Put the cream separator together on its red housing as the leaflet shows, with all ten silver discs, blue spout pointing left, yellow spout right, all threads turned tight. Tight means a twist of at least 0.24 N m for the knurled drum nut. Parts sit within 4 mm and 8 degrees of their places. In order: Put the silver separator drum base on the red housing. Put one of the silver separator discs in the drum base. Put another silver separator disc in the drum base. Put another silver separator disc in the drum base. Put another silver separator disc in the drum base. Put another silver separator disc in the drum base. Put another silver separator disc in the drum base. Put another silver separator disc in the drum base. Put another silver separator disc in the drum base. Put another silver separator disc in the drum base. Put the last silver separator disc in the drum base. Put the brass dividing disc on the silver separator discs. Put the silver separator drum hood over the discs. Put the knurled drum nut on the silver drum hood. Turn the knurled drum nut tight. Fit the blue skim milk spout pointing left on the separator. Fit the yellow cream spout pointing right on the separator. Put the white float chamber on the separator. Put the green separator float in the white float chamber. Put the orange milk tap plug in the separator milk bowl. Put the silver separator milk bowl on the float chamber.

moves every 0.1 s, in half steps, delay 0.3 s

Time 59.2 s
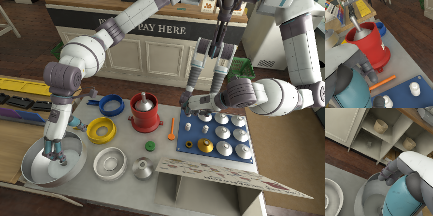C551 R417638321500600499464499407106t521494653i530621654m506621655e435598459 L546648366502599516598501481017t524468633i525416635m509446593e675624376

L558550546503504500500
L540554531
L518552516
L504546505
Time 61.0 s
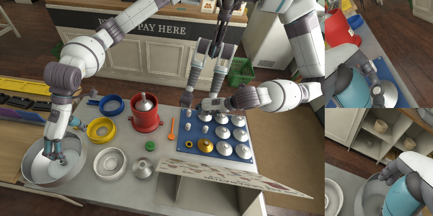C551 R417638321500600499464499407106t521494653i530621654m506621655e435598459 L564668380503598517597501478012t524466633i526420636m509446593e695624391

Lm500500496
Lt500495498m500500496
Lm500500496
Lm500500496
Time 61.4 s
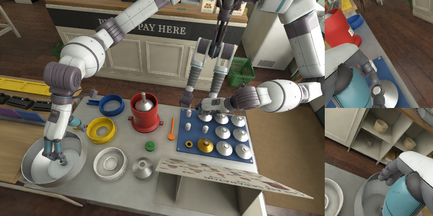C551 R417638321500600499464499407106t521494653i530621654m506621655e435598459 L564668380503598517597501478012t525465633i526420635m509446588e695624391

L500498500
L500490500m500500496
L500474500t500496499m500500496
L497458500t499498499i500504498m500499497
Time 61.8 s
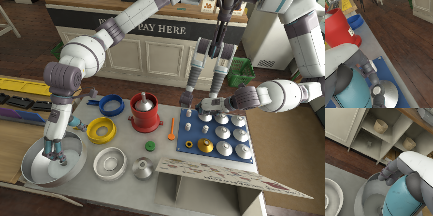C551 R417638321500600499464499407106t521494653i530621654m506621655e435598459 L564668380503598517597501478012t525465633i526420636m509446583e695624391

L487444498i500503498m500499500
L472436497m500499502
L447432494m500500503
L427434495
